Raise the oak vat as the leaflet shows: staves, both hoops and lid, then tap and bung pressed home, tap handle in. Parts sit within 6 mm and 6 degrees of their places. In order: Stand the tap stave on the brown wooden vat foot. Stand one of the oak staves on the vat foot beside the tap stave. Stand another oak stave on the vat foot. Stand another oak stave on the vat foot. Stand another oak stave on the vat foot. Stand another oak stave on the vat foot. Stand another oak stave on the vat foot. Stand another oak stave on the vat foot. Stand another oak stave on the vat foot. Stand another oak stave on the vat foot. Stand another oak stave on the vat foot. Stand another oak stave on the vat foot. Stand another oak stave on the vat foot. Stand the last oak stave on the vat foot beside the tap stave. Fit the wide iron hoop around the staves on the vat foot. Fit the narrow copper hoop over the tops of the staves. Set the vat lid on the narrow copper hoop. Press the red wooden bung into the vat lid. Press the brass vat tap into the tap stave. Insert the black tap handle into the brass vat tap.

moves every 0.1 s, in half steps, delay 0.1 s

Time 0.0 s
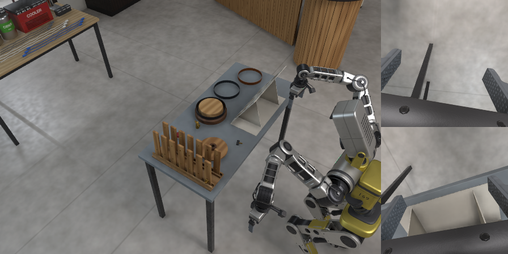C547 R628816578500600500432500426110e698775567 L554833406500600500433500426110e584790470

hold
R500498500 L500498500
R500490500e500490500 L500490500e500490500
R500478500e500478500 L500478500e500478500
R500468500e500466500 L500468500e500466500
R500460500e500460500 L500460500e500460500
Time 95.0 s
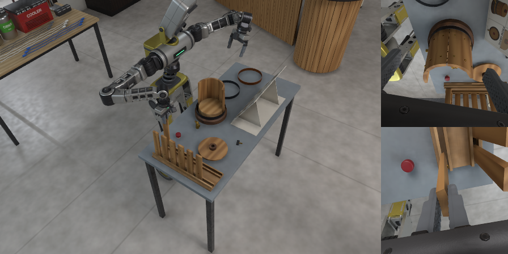C547 R444821557496600494449493414011e377771554 L548786666471594481555500417110e552768739

R604472570502446502500
R608482573502444500500
R609490575502444498500
R610492573502444498500e645454490
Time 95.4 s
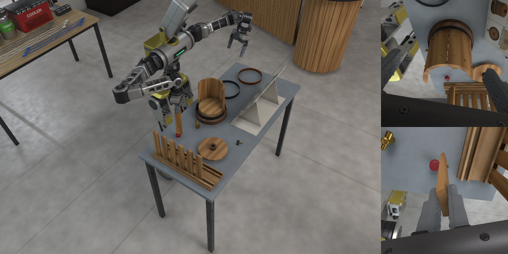C547 R466815572497600494487493401011e406758544 L548786666472594481555500417110e552768739

R611492575502444498500e642460504
R611492575502444498500e639472518
R611492575504444499500e633484529
R610492573504444499500e623492539
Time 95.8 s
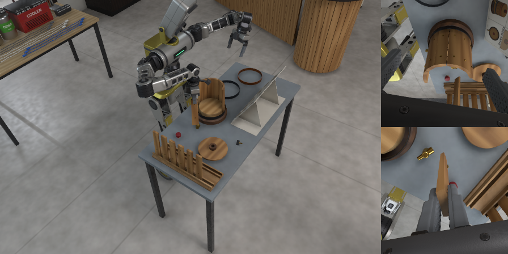C547 R490813588500600494529495404011e436751548 L548786666472594481555500416110e552768739

R611494575502444498500e618496550
R609498575502444498500
R599504567502450498500
R585510556502458498500
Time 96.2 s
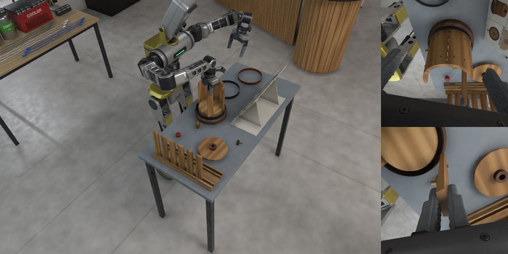C547 R513812603501600497565497424011e460752559 L548786666471594481555500417110e552768739

R558510538502474498500
R533508521
R515504507
hold
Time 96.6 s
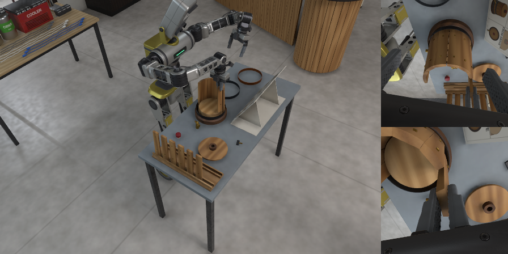C547 R523814611502600498576497435011e468754565 L548786666471594481555500416110e552768739

hold
hold
R502510502
R505518505
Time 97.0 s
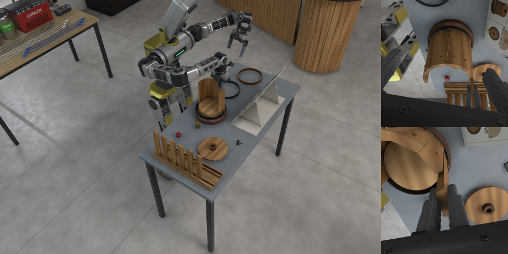C547 R524815611502600498576497435011e468754565 L548786666471594481555500416110e552768739

R504528503
R502534500
R500536500500500498500
R500532500
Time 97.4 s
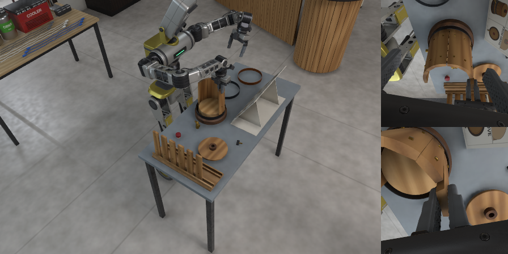C547 R524821611502600498576497435011e469757565 L548786666471594481555500417110e552768739

R500522500
R500514500
hold
hold
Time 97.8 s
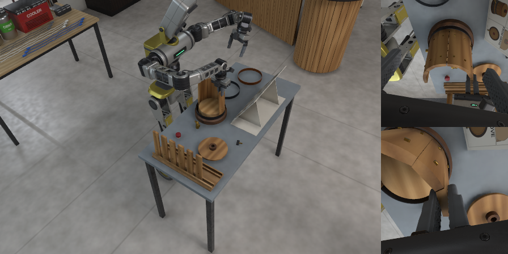C547 R524825611503600498576497435011e470759565 L548786666471594481555500417110e552768739

R500502500500500500510
R500502500500500500504
hold
hold
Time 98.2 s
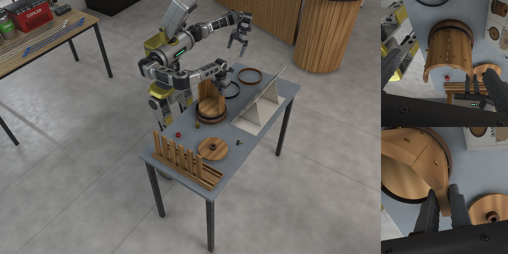C547 R524826611503600498576497435015e470759565 L548786666471594481555500417110e552768739

R500498500
R500492500
R500484500
R498472500
R498460500
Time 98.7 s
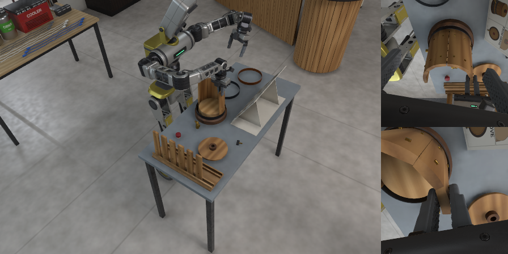C547 R524823612503600498576497435015e469758565 L548786666471594481555500417110e552768739

R500448500
R497442493500504500500
R486444456500520502500
R473450413500536502506
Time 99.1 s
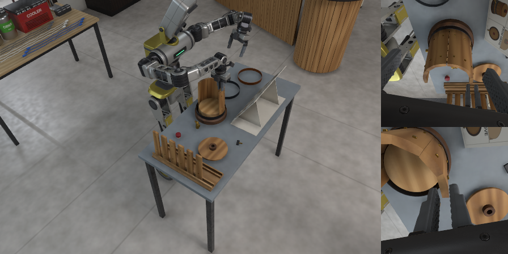C547 R523812610503600498574496432015e466752564 L548786666471594481555500417110e552768739

R466470385500544500500e427484448
R464492376500544500507e422494450
R464504374500544502500
R465508372500544502505
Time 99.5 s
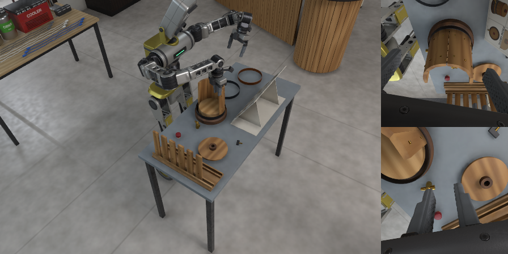C547 R517807589502600497552497415026e453750555 L548786666471594481555500416110e552768739

R465508371498544502500
R463510372498544502505
R464510374498544502500
R465510372498544500504
